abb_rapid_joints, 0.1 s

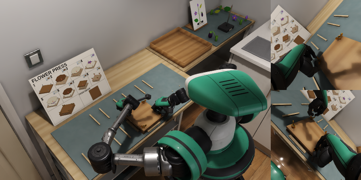R joints 69 53 -81 140 35 -80 70, 373 -66 51, -1 1 -100, 96 29 0, 7, tips 18 31 107, 18 63 108, 6 43 74, -10 41 66, -21 39 59. L joints 85 45 -87 114 50 -66 59, 504 69 65, -1 0 -100, -96 29 1, 3, tips 18 -34 105, 18 -60 107, 6 -43 73, -10 -40 65, -22 -39 59. Torso joints 254. Base. Camera -198 653 1173, 51 -48 -71, -68 -73 0
T_ROB_R: MoveAbsJ [68.8,53.0,-80.8,139.8,35.2,-79.7,70.1], vmax, fine, tool0;
T_ROB_R: g_MoveTo 7.0;
T_ROB_R: Set_thumb [18.3,31.1,106.6];
T_ROB_R: Set_index [17.7,63.0,108.1];
T_ROB_R: Set_middle [6.5,43.2,74.4];
T_ROB_R: Set_ring [-9.9,40.6,65.9];
T_ROB_R: Set_little [-21.4,39.1,59.4];
T_ROB_L: MoveAbsJ [84.6,45.4,-87.4,114.1,49.6,-66.4,58.7], vmax, fine, tool0;
T_ROB_L: g_MoveTo 2.9;
T_ROB_L: Set_thumb [17.8,-34.1,105.5];
T_ROB_L: Set_index [18.3,-60.5,106.5];
T_ROB_L: Set_middle [6.2,-43.5,73.3];
T_ROB_L: Set_ring [-9.9,-40.1,65.3];
T_ROB_L: Set_little [-21.5,-39.0,58.8];
Set_torso [254.1];
Set_base [0.0,0.0,0.0];

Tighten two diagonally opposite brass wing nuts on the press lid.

T_ROB_R: MoveAbsJ [65.6,40.7,-79.7,136.8,29.1,-105.1,95.3], vmax, fine, tool0;
T_ROB_R: g_MoveTo 6.4;
T_ROB_R: Set_thumb [18.6,31.5,106.5];
T_ROB_R: Set_index [17.4,62.6,107.6];
T_ROB_R: Set_middle [6.4,43.2,74.5];
T_ROB_R: Set_little [-21.1,39.1,59.4];
T_ROB_L: MoveAbsJ [82.9,36.7,-86.6,112.1,41.4,-87.5,87.2], vmax, fine, tool0;
T_ROB_L: g_MoveTo 6.2;
T_ROB_L: Set_thumb [16.9,-31.3,106.3];
T_ROB_L: Set_index [17.5,-62.8,107.6];
T_ROB_L: Set_middle [6.2,-43.5,74.2];
T_ROB_L: Set_ring [-9.9,-40.3,66.3];
T_ROB_L: Set_little [-20.9,-39.5,58.5];
